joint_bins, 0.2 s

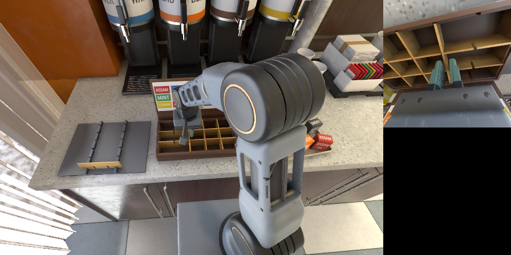R joints -22 18 118 -1 44 23, 426 145 73, 1 -1 -100, 0 100 -1, 14. Torso joints 496. Base. Head -4 53. Camera 14 161 646, 60 -4 -80, -7 -100 0

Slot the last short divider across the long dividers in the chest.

112 124 121 129 140 122 49 128 128 128 128 128 128
